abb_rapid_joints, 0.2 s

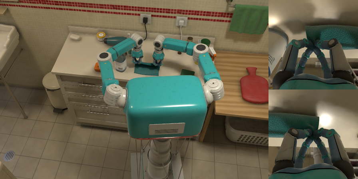R joints 87 19 -78 65 -90 84 27, 518 -22 939, 0 1 -100, -82 -57 -1, 10, tips 0 -13 121, 10 0 119, 0 10 120, -8 0 118. L joints 79 31 -68 68 -97 90 -3, 549 127 938, -1 0 -100, 57 -82 -1, 8, tips 0 13 121, 9 0 118, 0 -8 118, -8 0 118. Torso joints 464. Base. Camera -896 174 2379, 64 -1 -77, -4 -100 -3
T_ROB_R: MoveAbsJ [87.5,19.3,-77.5,64.8,-90.5,84.0,27.2], vmax, fine, tool0;
T_ROB_R: g_MoveTo 10.0;
T_ROB_R: Set_thumb [0.0,-13.4,120.9];
T_ROB_R: Set_index [9.8,0.0,119.1];
T_ROB_R: Set_middle [0.0,9.9,119.7];
T_ROB_R: Set_ring [-8.3,0.0,118.2];
T_ROB_L: MoveAbsJ [79.0,30.6,-67.9,68.3,-97.2,89.8,-3.1], vmax, fine, tool0;
T_ROB_L: g_MoveTo 7.7;
T_ROB_L: Set_thumb [0.0,12.7,120.7];
T_ROB_L: Set_index [9.2,0.0,118.3];
T_ROB_L: Set_middle [0.0,-8.5,118.2];
T_ROB_L: Set_ring [-8.2,0.0,118.4];
Set_torso [464.0];
Set_base [0.0,0.0,0.0];

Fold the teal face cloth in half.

T_ROB_R: MoveAbsJ [85.4,19.6,-78.9,69.5,-92.2,82.0,32.3], vmax, fine, tool0;
T_ROB_R: g_MoveTo 0.0;
T_ROB_R: Set_thumb [0.0,3.3,110.6];
T_ROB_R: Set_index [-12.2,0.0,103.8];
T_ROB_R: Set_middle [0.0,-11.9,104.2];
T_ROB_R: Set_ring [11.6,0.0,105.0];
T_ROB_L: MoveAbsJ [75.9,32.9,-68.8,73.9,-98.5,88.0,-1.4], vmax, fine, tool0;
T_ROB_L: g_MoveTo 0.0;
T_ROB_L: Set_thumb [0.0,-4.2,110.2];
T_ROB_L: Set_index [-9.7,0.0,105.8];
T_ROB_L: Set_middle [0.0,10.4,105.0];
T_ROB_L: Set_ring [10.5,0.0,105.0];
